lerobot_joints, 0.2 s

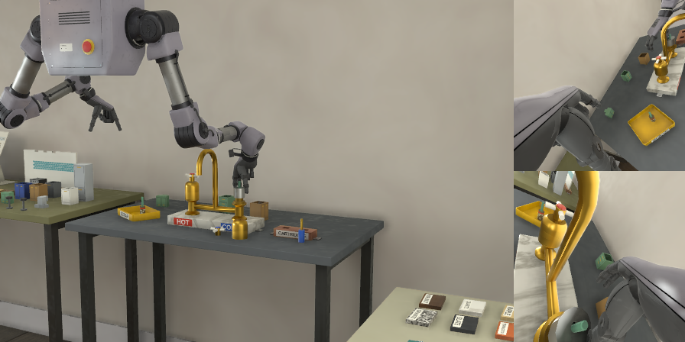R joints 8 11 84 39 -67 -51, 494 -274 144, 1 0 -100, 71 70 0, 82, tips 10 -4 123, 25 93 126, 5 93 125, -11 40 66, -27 38 60. L joints -6 36 132 45 -80 -5, 415 303 358, 0 0 -100, -85 53 0, 71, tips 15 12 123, 26 -105 125, 5 -44 74, -11 -40 66, -27 -38 59. Torso joints 713. Base. Camera -1673 -1403 561, 89 44 -14, 44 -90 0
{"right_j1.pos": 8.3, "right_j2.pos": 10.9, "right_j3.pos": 83.9, "right_j4.pos": 38.6, "right_j5.pos": -66.8, "right_j6.pos": -51.0, "right_grip.pos": 86, "right_thumb_x.pos": 10.1, "right_thumb_y.pos": -4.4, "right_thumb_z.pos": 123.1, "right_index_x.pos": 24.7, "right_index_y.pos": 93.2, "right_index_z.pos": 125.6, "right_middle_x.pos": 5.0, "right_middle_y.pos": 92.7, "right_middle_z.pos": 125.5, "right_ring_x.pos": -11.3, "right_ring_y.pos": 39.8, "right_ring_z.pos": 66.2, "right_little_x.pos": -27.1, "right_little_y.pos": 37.8, "right_little_z.pos": 59.7, "left_j1.pos": -6.3, "left_j2.pos": 36.3, "left_j3.pos": 132.1, "left_j4.pos": 44.9, "left_j5.pos": -80.1, "left_j6.pos": -5.1, "left_grip.pos": 74, "left_thumb_x.pos": 14.8, "left_thumb_y.pos": 12.1, "left_thumb_z.pos": 123.0, "left_index_x.pos": 25.9, "left_index_y.pos": -104.9, "left_index_z.pos": 124.6, "left_middle_x.pos": 5.0, "left_middle_y.pos": -43.7, "left_middle_z.pos": 74.0, "left_ring_x.pos": -11.3, "left_ring_y.pos": -40.0, "left_ring_z.pos": 65.8, "left_little_x.pos": -27.1, "left_little_y.pos": -37.8, "left_little_z.pos": 59.2, "t1.pos": 712.6, "forward.pos": 0.0, "left.pos": 0.0, "turn_left.pos": 0.0}

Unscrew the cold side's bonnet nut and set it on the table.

{"right_j1.pos": 7.7, "right_j2.pos": 7.1, "right_j3.pos": 85.2, "right_j4.pos": 34.5, "right_j5.pos": -67.2, "right_j6.pos": -50.0, "right_grip.pos": 79, "right_thumb_x.pos": 11.4, "right_thumb_y.pos": 2.0, "right_thumb_z.pos": 124.1, "right_index_x.pos": 24.8, "right_index_y.pos": 93.9, "right_index_z.pos": 125.5, "right_middle_x.pos": 5.0, "right_middle_y.pos": 92.5, "right_middle_z.pos": 125.5, "right_ring_x.pos": -11.3, "right_ring_y.pos": 39.6, "right_ring_z.pos": 66.2, "right_little_x.pos": -27.1, "right_little_y.pos": 37.7, "right_little_z.pos": 59.8, "left_j1.pos": -6.5, "left_j2.pos": 36.5, "left_j3.pos": 132.2, "left_j4.pos": 45.0, "left_j5.pos": -80.0, "left_j6.pos": -4.9, "left_grip.pos": 74, "left_thumb_x.pos": 15.0, "left_thumb_y.pos": 12.7, "left_thumb_z.pos": 123.4, "left_index_x.pos": 26.1, "left_index_y.pos": -104.9, "left_index_z.pos": 124.9, "left_middle_x.pos": 5.0, "left_middle_y.pos": -43.3, "left_middle_z.pos": 73.9, "left_ring_x.pos": -11.4, "left_ring_y.pos": -40.0, "left_ring_z.pos": 65.9, "left_little_x.pos": -27.4, "left_little_y.pos": -37.7, "left_little_z.pos": 59.3, "t1.pos": 712.6, "forward.pos": 0.2, "left.pos": 0.2, "turn_left.pos": 0.0}
